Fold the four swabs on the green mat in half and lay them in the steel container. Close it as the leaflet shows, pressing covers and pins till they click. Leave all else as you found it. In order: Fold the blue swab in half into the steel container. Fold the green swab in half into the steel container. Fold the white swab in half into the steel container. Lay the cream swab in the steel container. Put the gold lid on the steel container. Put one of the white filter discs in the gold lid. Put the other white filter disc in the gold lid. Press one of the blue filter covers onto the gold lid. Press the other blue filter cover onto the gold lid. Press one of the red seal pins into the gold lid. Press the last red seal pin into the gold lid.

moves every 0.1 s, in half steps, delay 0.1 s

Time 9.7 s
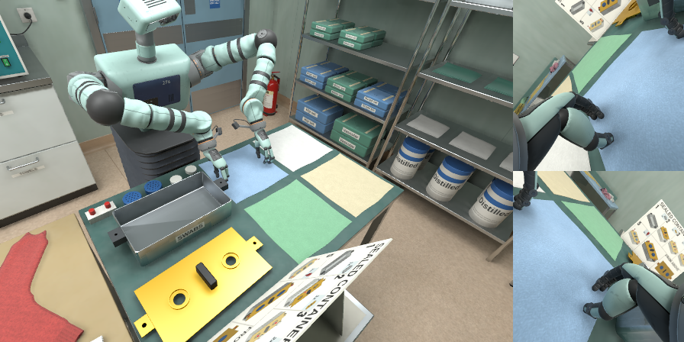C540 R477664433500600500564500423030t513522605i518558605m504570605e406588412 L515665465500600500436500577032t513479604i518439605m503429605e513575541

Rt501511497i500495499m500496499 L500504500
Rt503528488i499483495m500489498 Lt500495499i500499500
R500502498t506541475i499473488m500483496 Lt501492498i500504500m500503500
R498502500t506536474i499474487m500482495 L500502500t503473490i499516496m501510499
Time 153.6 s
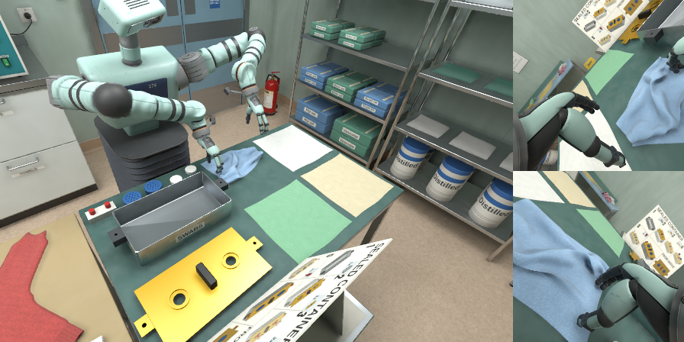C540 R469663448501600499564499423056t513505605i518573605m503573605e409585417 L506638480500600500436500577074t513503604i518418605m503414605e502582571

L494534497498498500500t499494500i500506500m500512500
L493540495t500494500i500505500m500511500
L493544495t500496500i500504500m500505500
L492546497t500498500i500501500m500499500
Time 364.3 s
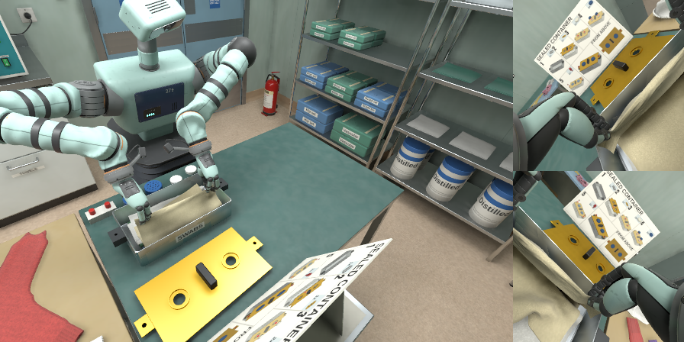C540 R435641365500600499565499424000t513533603i519542605m503542604e346582385 L473644395501600500435501576000t511473604i517464603m503463605e491566472

R486518520 L487516518
R487514518 L489512514
R490510512 L492508513
R494506509 L494506509
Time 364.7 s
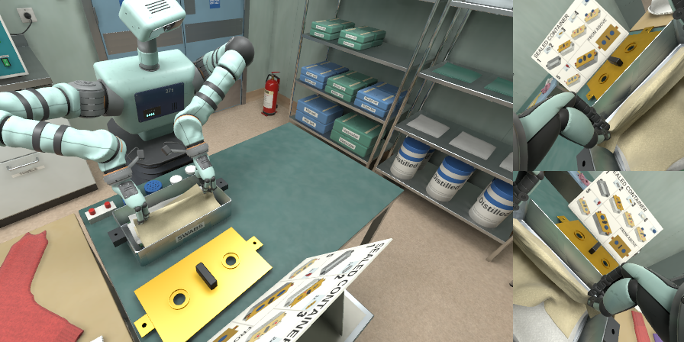C540 R431645369500600499565499424000t513533603i519542605m503542604e343583386 L470648399501600500435501576000t511473604i517464603m503463605e490566472

L499502506
R499498504
hold
hold
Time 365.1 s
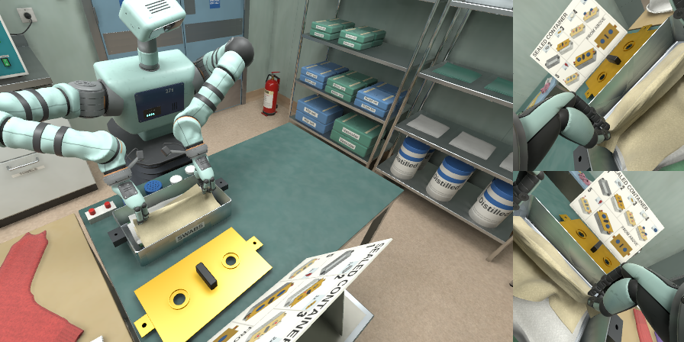C540 R431647370500600499565499424000t513533603i519542605m503542604e343584386 L469649400501600500435500576000t511473604i517464603m503463605e490566471

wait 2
R499498504 L497496506500500502500
R497498506502500502500 L495496507502500502500
R495498507505500505500 L494498511504500503500
R494500509507500505500 L491498515505500505500
R494500511507500505500 L489496516507500507500
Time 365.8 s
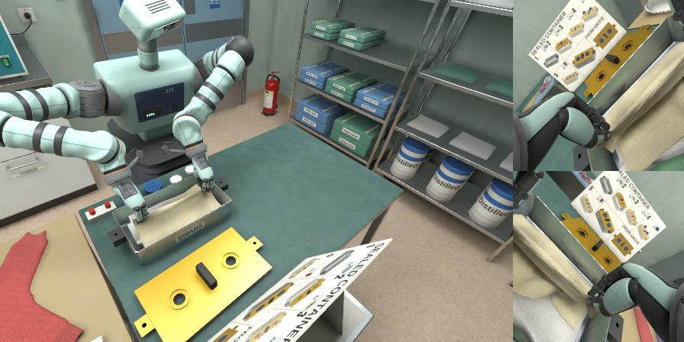C540 R430647370498600501565502424000t513533603i519542605m503542604e343583386 L468649401499600501435498576000t511473604i517464603m503463605e490566472

R492500513509500508500 L487498518509500508500
R492502513508500510500 L487498518511500508500
R492502513509500508500 L487498518511502508500
R492502511509500508500 L487498518508500510500
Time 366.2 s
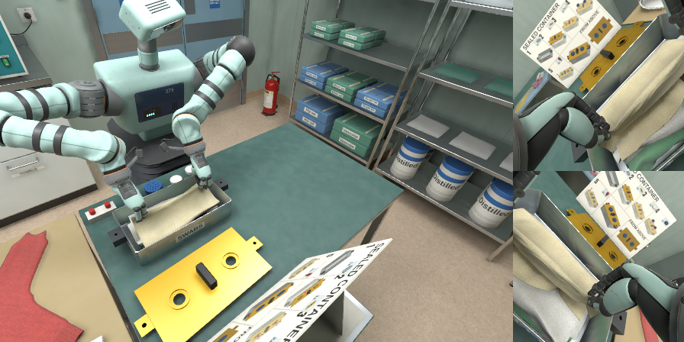C540 R428648373493599508565511425000t513533603i519542605m503542604e343583386 L465649404493599508435490575000t511473604i517464603m503463605e491566472

R492502511509500508500 L489498518508500510500
R497506508509500508500 L494504513509500508500
R501510504508500510500 L497508506509500508500
R502512498509500508500 L502510500509500508500
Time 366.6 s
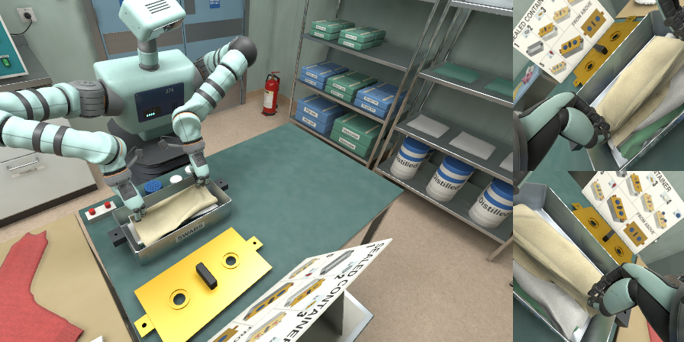C540 R427650375487598515564519426000t513533603i519543605m503542604e344583385 L463650408487598515436480574000t511473604i517464603m503463605e492567473

R505510497507500505500 L504510499507500505500
R504506499503500505500 L504508499503500505500
R502504500502500502500 L504504501502500502500
L502502502502500502500
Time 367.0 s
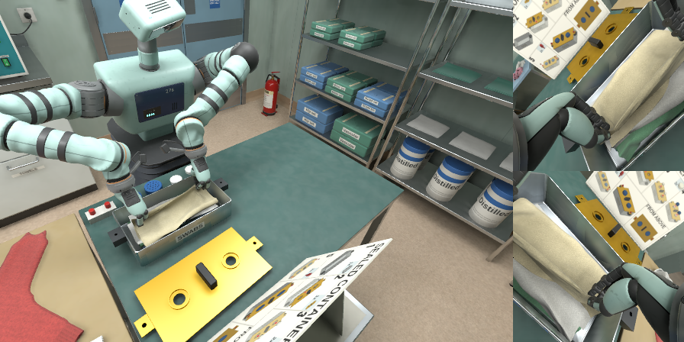C540 R427653374482596520563527427000t513533603i519543605m503542604e348584384 L463653407482596520437473573000t511473604i517464603m503463605e494570472

R500498502
hold
hold
hold
R500494502t501506498i498497498m500503500 L501494504498500498500t503490496i500500499m501498499
